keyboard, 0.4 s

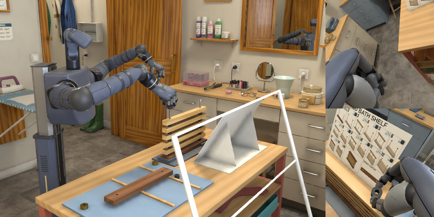R 33 414 1578, 13 90 42, 96 0 -29, 7, tips 15 32 124, 16 62 125, 6 45 63, -10 43 55, -22 42 51. L -30 413 2176, 3 100 -1, -99 3 17, 0, tips 21 -44 80, 17 -47 124, 6 -44 74, -10 -40 66, -22 -39 60. Base. Camera 687, 0 26 97, 100 0 0

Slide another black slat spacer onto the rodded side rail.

R> f13 x7
